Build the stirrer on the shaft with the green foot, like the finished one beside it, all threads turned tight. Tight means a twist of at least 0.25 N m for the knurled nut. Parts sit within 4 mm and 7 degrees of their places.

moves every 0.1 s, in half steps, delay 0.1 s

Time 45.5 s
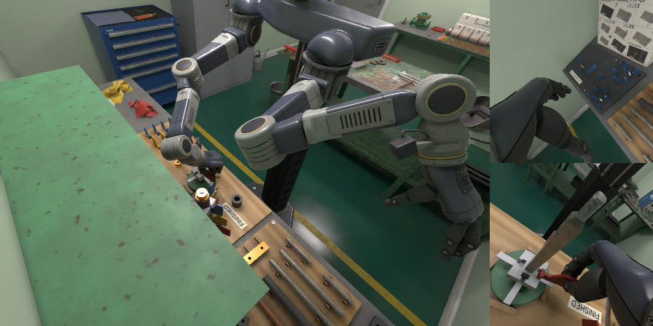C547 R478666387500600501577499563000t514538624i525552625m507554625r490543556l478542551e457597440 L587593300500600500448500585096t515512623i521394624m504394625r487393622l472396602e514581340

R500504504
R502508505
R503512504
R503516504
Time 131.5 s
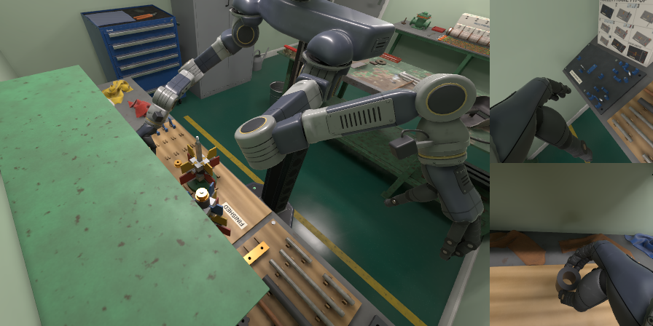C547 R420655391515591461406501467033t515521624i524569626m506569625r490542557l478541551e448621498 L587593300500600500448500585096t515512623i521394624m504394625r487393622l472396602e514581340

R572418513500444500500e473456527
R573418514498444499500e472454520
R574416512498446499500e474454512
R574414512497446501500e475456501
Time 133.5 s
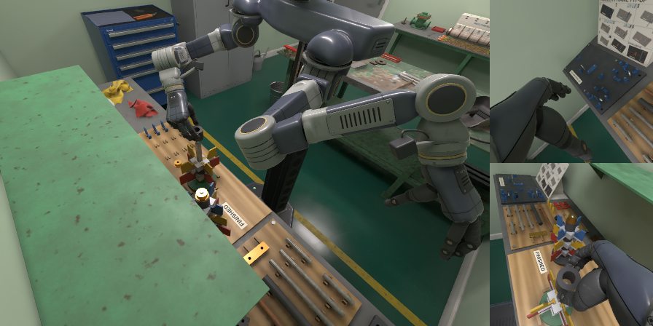C547 R466627398540591499495501400033t516521624i524569626m506569625r490543556l478542551e438606499 L587593300500600500448500585096t515512623i521394624m504394625r487393622l472396602e514581340

R501536503
R501540503
R501552503e515522510
R501564503e517526511
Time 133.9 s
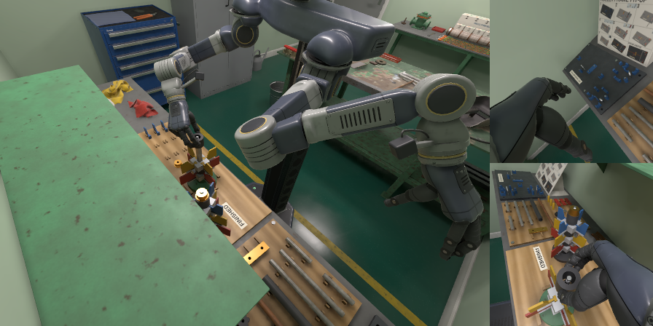C547 R466635398541591499495501400033t516521624i524569626m506569625r490543556l478542551e440611500 L587593300500600500448500585096t515512623i521394624m504394625r487393622l472396602e514581340

R501570503e522532509
R500568504e523532507
R500548504e515520505
R503528504
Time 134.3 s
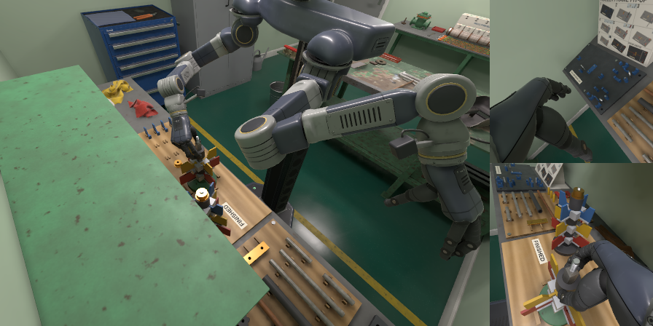C547 R466650399541591499495501400033t517521624i524569626m506568625r490543556l478542551e445617502 L587593300500600500448500585096t515512623i521394624m504394625r487393622l472396602e514581340

R501514503t500519496m500492498
R501508503
hold
hold
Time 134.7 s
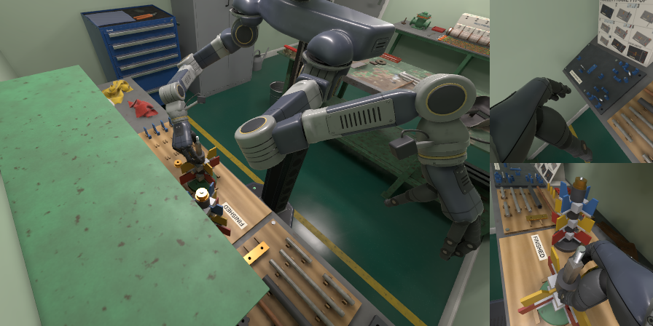C547 R466655399541591499495501400033t516521624i524569626m506569626r490543556l478542551e447619503 L587593300500600500448500585096t515512623i521394624m504394625r487393622l472396602e514581340

hold
Rt501514497i498493498m500494498
Rt500505499i499498499m500498499
R499496502t500499500i500501500m500501500
R499494502t500498500i500502500m500502500
R496490503t500497500i500503500m500503500
R494484504t500497500i500504500m500504500
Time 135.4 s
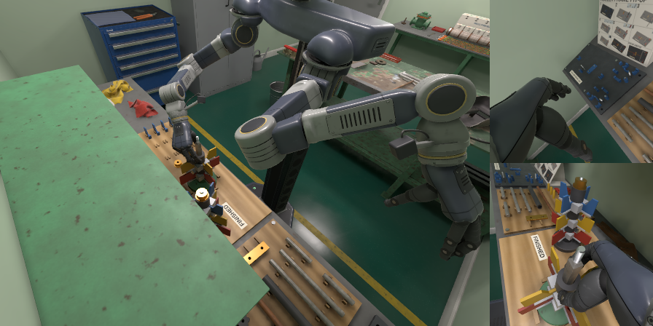C547 R466655398540591499495501400037t516518625i524570626m507570626r490543556l478542551e446619502 L587593300500600500448500585096t515512623i521394624m504394625r487393622l472396602e514581340

R486472506500502500500t500489500i500513500m500512500r500498503l500498504
R471464510500508500500t500486500i500517500m500517500r500499503l500499503
R439476528502526501500t500490500r500498506l501498506
R410494547503544504500l501499503e512496557
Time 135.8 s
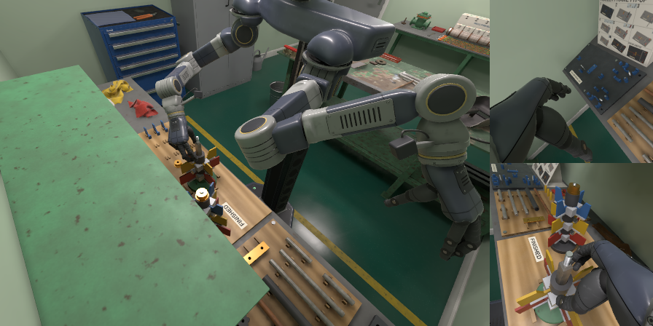C547 R462649399540591498492501400059t515509625i524583626m507582626r490542558l478540553e445617503 L587593300500600500448500585096t515512623i521394624m504394625r487393622l472396602e514581340

R399510560503552504500e522502564
R400520563504554502500r500500502l500500502e529510559
R405528563504554502500r500500502e534514550
R407534563504552502500r500500502e535516542
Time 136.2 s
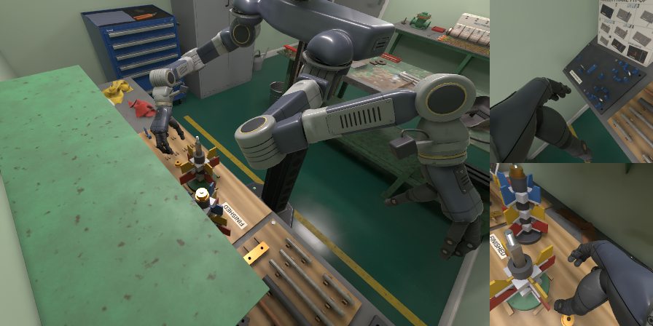C547 R441651409536592486457503410070t515504625i524589626m507589626r490541563l478539557e449618516 L587593300500600500448500585096t515512623i521394624m504394625r487393622l472396602e514581340

R409538567504550502500r500500502l501500502e534516535
R413542569506550501500
R415542570505550503500
R415542570504550502500
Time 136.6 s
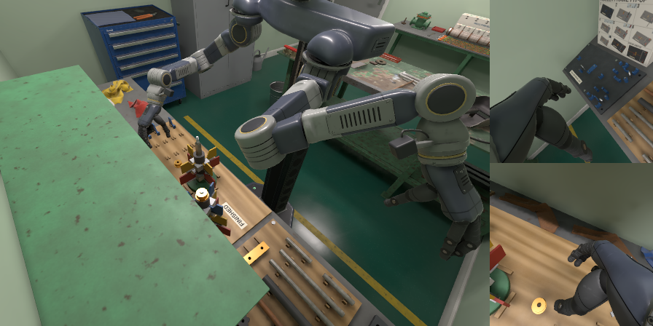C547 R420659423528593477426505433070t515504625i524589626m507589626r490541565l479539559e457621524 L587593300500600500448500585096t515512623i521394624m504394625r487393622l472396602e514581340

R415544570503550504500e526518506
R416544568503550504500e520516501
R416544568502548505500e514516494
R414544567500548504500e511516487
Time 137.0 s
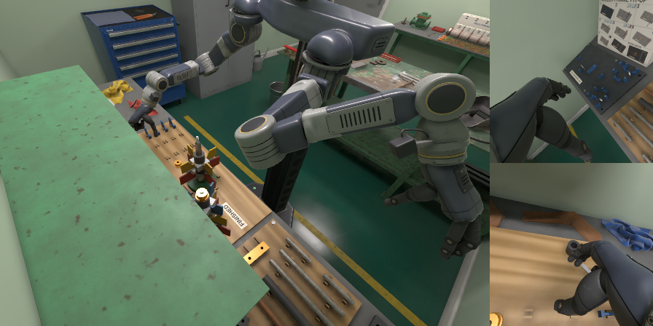C547 R400669437516594470406505465070t515504625i524589626m507589626r490541566l479539560e463626526 L587593300500600500448500585096t515512623i521394624m504394625r487393622l472396602e514581340

R417542564499544506500e506514483
R427538558499538506500e501512480
R445528544499528506500e497508483
R467518526498518504500e496504489
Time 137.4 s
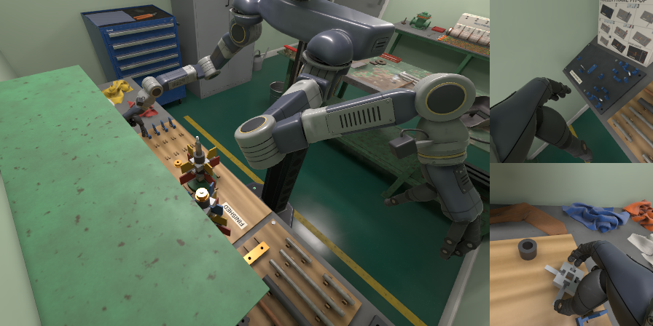C547 R382678450503594467400502497070t515504625i524589626m507589626r490541566l479539560e465629523 L587593300500600500448500585096t515512623i521394624m504394625r487393622l472396602e514581340

R488508512
hold
R502498501
hold
R500500500t500503500i499497500m500496500
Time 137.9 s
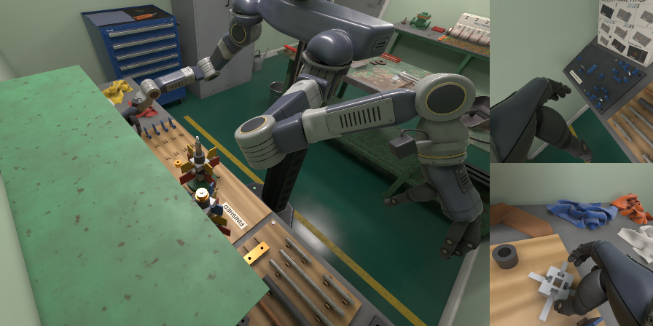C547 R377681454499594466400500505070t515504625i524589626m507589626r490541566l479539560e464629522 L587593300500600500448500585096t515512623i521394624m504394625r487393622l472396602e514581340

R503512495t500504500i499496500m500495500
R503526490501502503500m500495500
R502536487t500504500i500496500m500495500
R502534487t500504500i500496500m500495500
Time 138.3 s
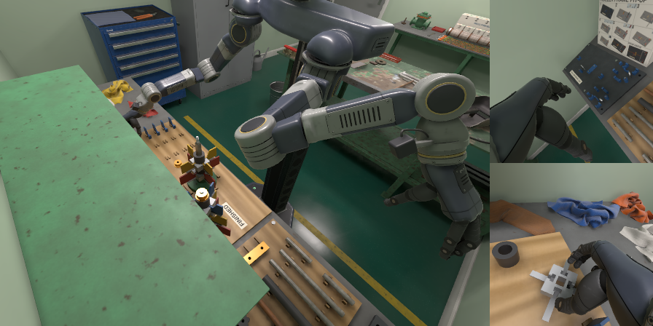C547 R377685452497594466400499506063t516508625i523586626m507584626r490541566l479539560e465630520 L587593300501600500448500585096t515512623i521394624m504394625r487393622l472396602e514581340

R502526492i500496500m500495500
R500516496t499504500i500496500m500495500
R501508498t499504500i500496500m500494500
Rt500499500i500495500m500500499
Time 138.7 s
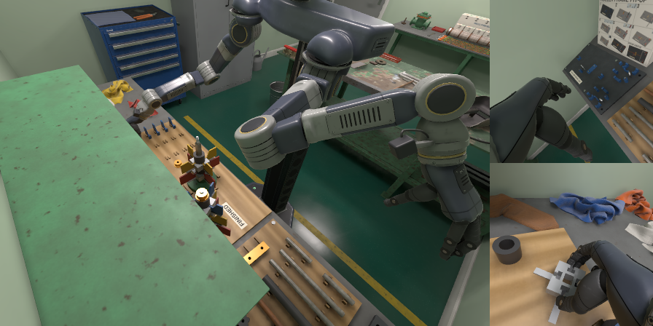C547 R377690450497594466400499506054t515511625i523581626m506579626r490541566l479539560e465631517 L587593300501600500448500585096t515512623i521394624m504394625r487393622l472396602e514581340

Ri500495500
R502500501t500501500i500499500m500498500
Rt500510499i500497499m500494499r500500499l500500499
Rt501518498i500494499m500491499r500500497l500500497
Rt501523497i499491499m499490498
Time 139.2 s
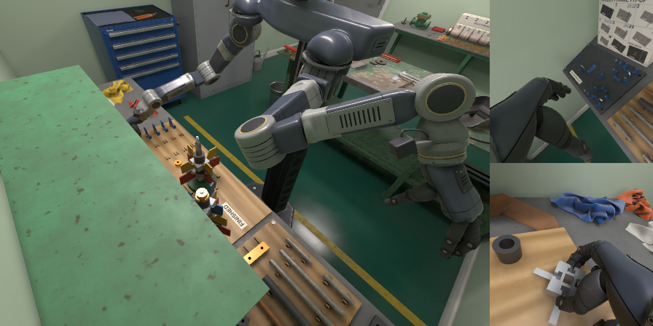C547 R377690450497594466400499506052t515511624i524578625m507578625r490541565l479539559e465632517 L587593300501600500448500585096t515512623i521394624m504394625r487393622l472396602e514581340

Rt501521497i499491499r500500497l501500497
R501494503t501522496i499490498m499488497r500500497l501501498
R504484502498498499500l501501498
R515458492498494499500t501521497m500488497r500500497l500500498e497490514
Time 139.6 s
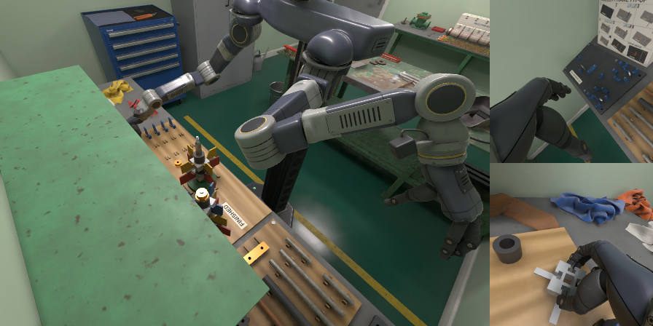C547 R377690450498594466400499506050t515512624i523577625m506578625r490541561l479540555e465632517 L587593300501600500448500585096t515512623i521394624m504394625r487393622l472396602e514581340

R531430482500490500500e500488522
R555412469500484500500t502521497r500501497l500500498e506492525
R573404460498478499500e506492523
R581404453498474499500e499490520
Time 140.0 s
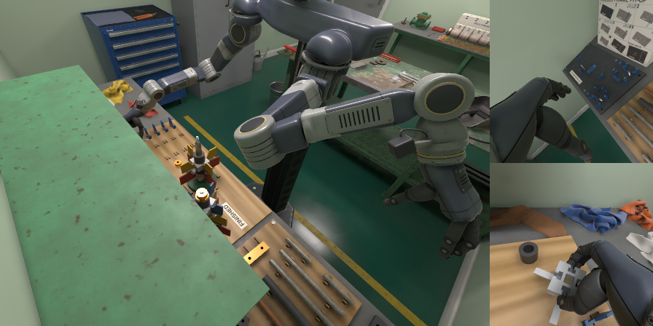C547 R385676445501594466400500497050t514512624i523577625m506577625r490541558l479540553e466630521 L587593300501600500448500585096t515512623i521394624m504394625r487393622l472396602e514581340

R585408450499474497500i499490499r499501498l500501499e493486514
R587412449501474498500e485484508
R588414447500474500500e479482503
R593420447500474500500t503522497r500501499l500501499e473482496
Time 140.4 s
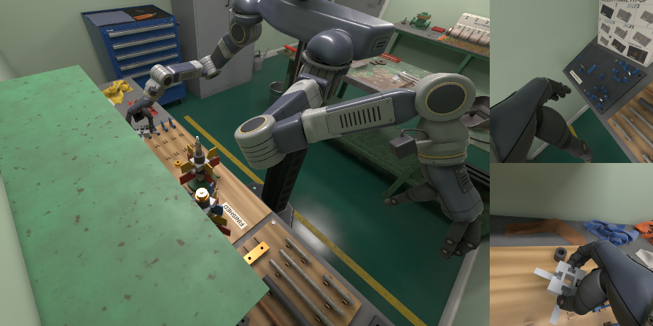C547 R404657435508594467402500478050t514512624i523577625m506577625r490542556l478541552e465628525 L587593300501600500448500585096t515512623i521394624m504394625r487393622l472396602e514581340

R595422446500474500500e466480488
R595424446501476498500e460480478
R595426446499478497500e453476468
R598428446498478499500e450474460
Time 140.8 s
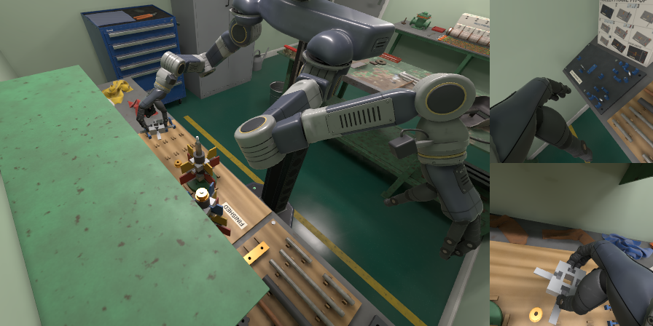C547 R425641423514594469408500461050t515512624i523577625m506577625r490543556l478542551e459624522 L587593300501600500448500585096t515512623i521394624m504394625r487393622l472396602e514581340

R600432446498476499500e447472449
R601436445499476497500e447472436
R601444443499476497500e450470424
R602462441498478499500e462474419
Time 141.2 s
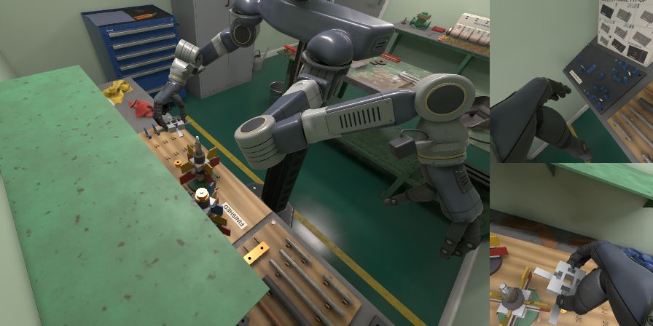C547 R447627411520594471416501445050t515512624i523577625m506577625r490543556l478542551e448619511 L587593300501600500448500585096t515512623i521394624m504394625r487393622l472396602e514581340

R597482443500480500500e471480419
R573496456499484502500e486490438
R544504473499490502500e496498462
R520504490
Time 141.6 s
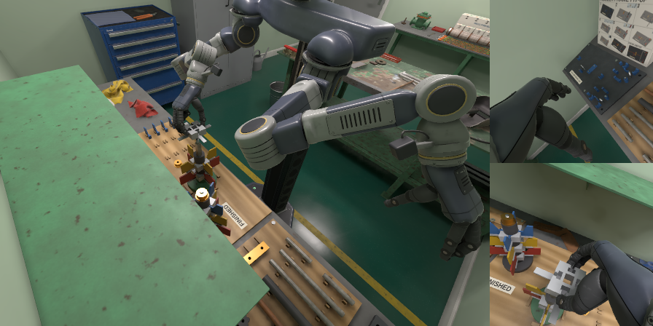C547 R465624400522594474424500435050t515512624i523577625m506577625r490543556l478542551e442614494 L587593300500600500448500585096t515512623i521394624m504394625r487393622l472396602e514581340

R506500501500498500500
hold
hold
R497500501t501522497
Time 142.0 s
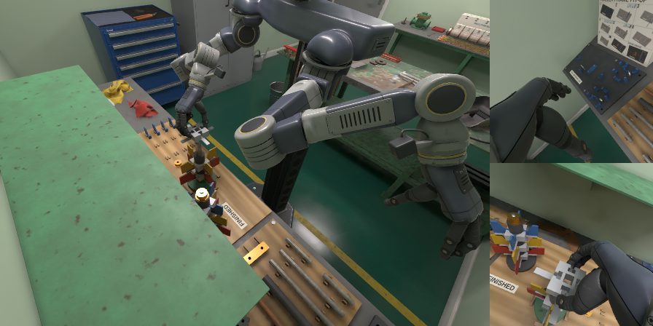C547 R466625399523594475425500433050t515512624i523577625m506577625r490543556l478542551e442614492 L587593300501600500448500585096t515512623i521394624m504394625r487393622l472396602e514581340

R496506498499498502500
R497514501
R500520504
R502524505
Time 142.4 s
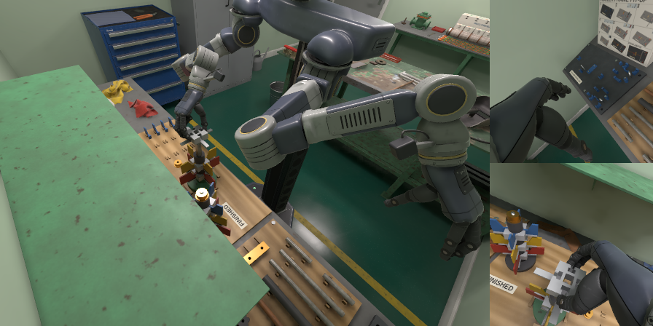C547 R466628399522594475426499433050t515512624i523577625m506577625r490543556l478542551e443616493 L587593300500600500448500585096t515512623i521394624m504394625r487393622l472396602e514581340

R500526504
R501524503
R501522503e507510512
R503522504e507508512
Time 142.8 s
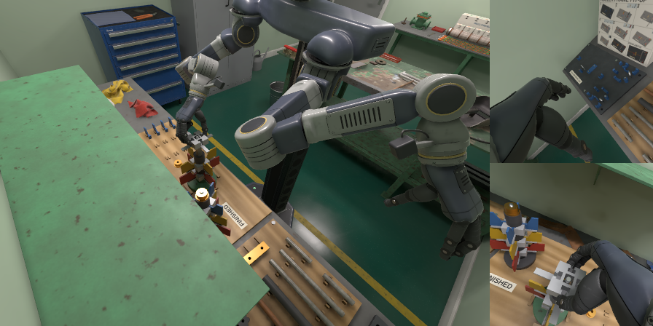C547 R466634399522594475426499433050t515512624i523577625m506577625r490543556l478542551e446619496 L587593300500600500448500585096t515512623i521394624m504394625r487393622l472396602e514581340

R500526504e511512514
R501538503e516518517
R500548504e521520521
R500542504e518516518
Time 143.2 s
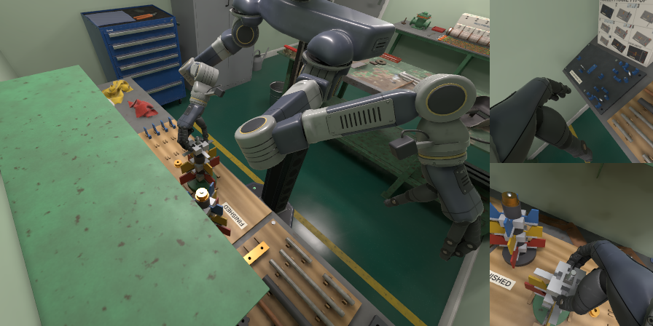C547 R466642399522594475426499433050t515512624i523577625m506577625r490543556l478542551e449622499 L587593300500600500448500585096t515512623i521394624m504394625r487393622l472396602e514581340

R501524503e511510510
R501512503e506506505
R501506503e503502504
R501502503e499500502
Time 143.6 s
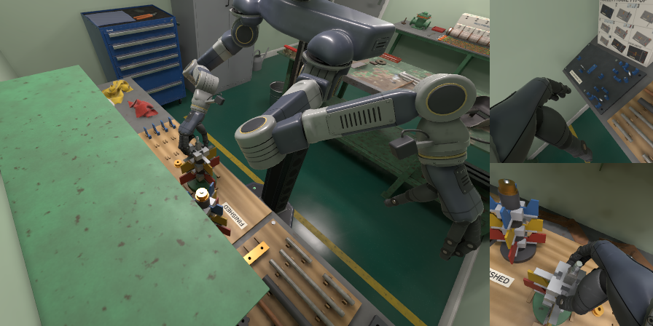C547 R466648399522594475426499433050t515512624i523577625m506577625r490543556l478542551e452625502 L587593300500600500448500585096t515512623i521394624m504394625r487393622l472396602e514581340

Re497500501
hold
hold
R500500504t500517498i500493499m500491498
R500498504t500506500i500498500m500497500
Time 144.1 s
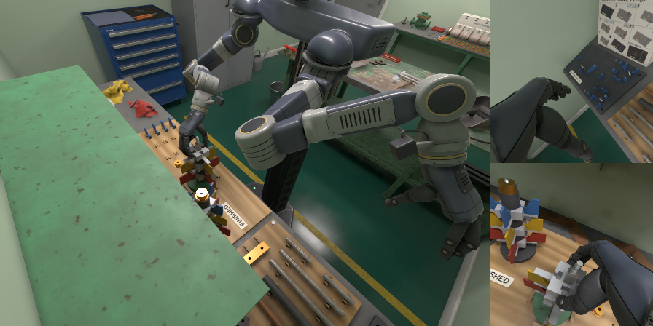C547 R466648399522594474426499433050t515512624i523577625m506577625r490543556l478542551e452625502 L587593300500600500448500585096t515512623i521394624m504394625r487393622l472396602e514581340

Rt500499500i500501500m500501500
R500496504t500498500i500502500m500502500
R499488506t500497500i500503500m500503500
R498480508t500496500i500504500m500504500
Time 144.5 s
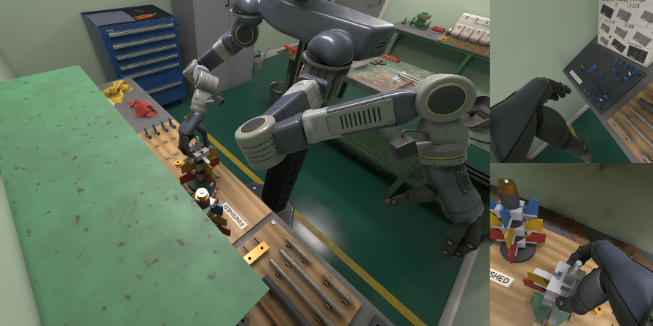C547 R465647399522594475426499433055t515509625i524579626m506579626r490543556l478542551e452625502 L587593300500600500448500585096t515512623i521394624m504394625r487393622l472396602e514581340

R495470511t500495500i500507500m500507500r500498504l500498504
R492464512t500499500r500499504l500499503
R495468511r500498507l501498506
R497476510l501500503e488486501
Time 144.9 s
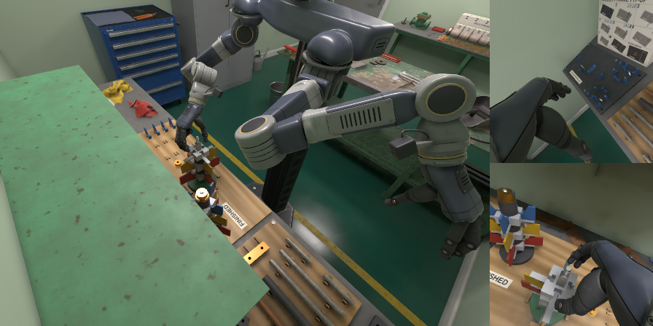C547 R464641401522594474426499433065t515506625i524586626m506586626r490541559l478540554e450623502 L587593300500600500448500585096t515512623i521394624m504394625r487393622l472396602e514581340

R499486506t500501500r500500504l500500503e491490500
Rr500500502l500500502e496496500
Rr500500502
hold
R498500504t500504500i500496500m500496500r500500502l501499501
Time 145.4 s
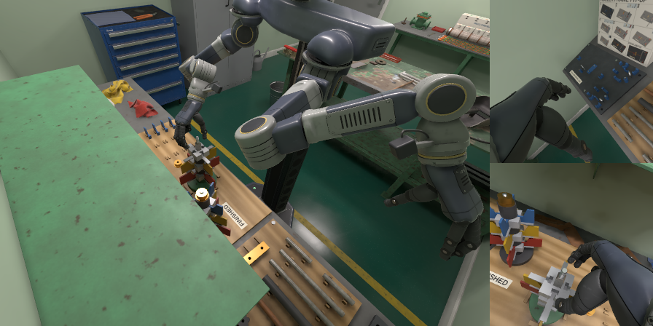C547 R464639401522594475426499433065t515507625i524586626m506586626r490540565l478540558e448621502 L587593300500600500448500585096t515512623i521394624m504394625r487393622l472396602e514581340

R488504512t500511500i500489500m500488500r500500501
R472510524502498501500t500511500i500489500m500488500
R450522542504496500500t500511500i500488500m500487500
R429530559507494499500t500510500i500489500e516490577
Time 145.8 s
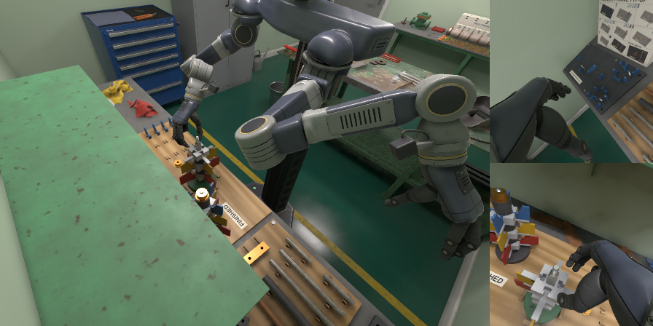C547 R459640405522594476427500432044t515517625i524576626m506575626r490540566l479539559e449621505 L587593300500600500448500585096t515512623i521394624m504394625r487393622l472396602e514581340

R417536570t500510500i500494500m500494500e523484585
R414538576502496501500t500504500i500495500m500496500e530484584
R415540579502496501500i500499500m500499500
R415540579t500504499i500496499m500496499r500500499
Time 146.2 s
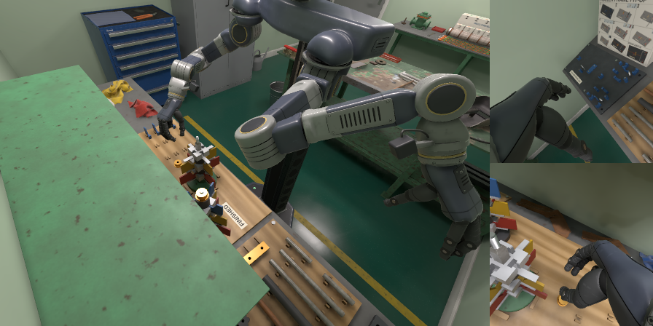C547 R441649419523595480429502429026t515526625i524567626m506567626r490540566l479539559e454619523 L587593300500600500448500585096t515512623i521394624m504394625r487393622l472396602e514581340

R417540578t500502500i500499500m500499500r500499500
R419542578501500503500m500499500r500500501e526486542
R418542580r500500501e521486535
R418540580501502503500e517490524
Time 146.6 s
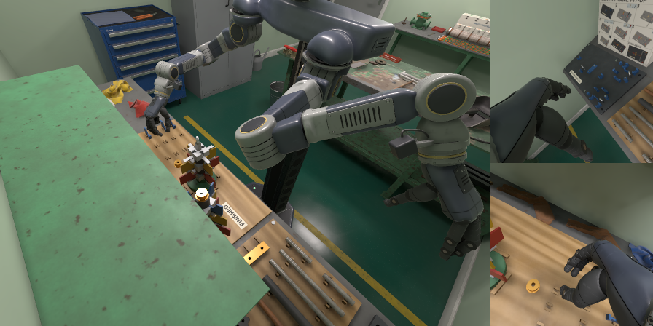C547 R422658436523595480429502429023t515528625i524565626m506565625r490540566l479539559e461617535 L587593300500600500448500585096t515512623i521394624m504394625r487393622l472396602e514581340

R420540581e513496515
R422540582501502503500e507498508
R422540582501504503500e503500504
R425540581502504505500e499502497
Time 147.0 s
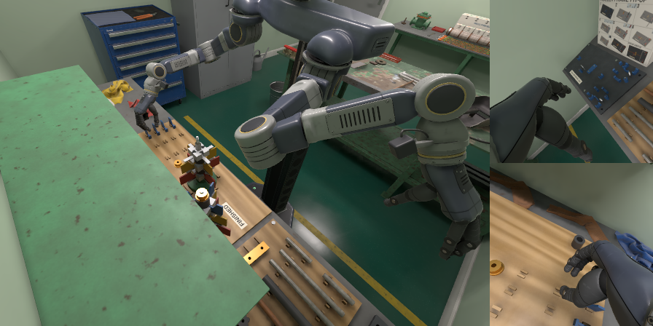C547 R404667453521596480428502431023t515527625i524565626m506565625r490540566l479539559e464615539 L587593300500600500448500585096t515512623i521394624m504394625r487393622l472396602e514581340

R429540581502504505500e495504493
R437536574503504504500e492504489
R453526555503504504500e490502488
R472516535e493502492
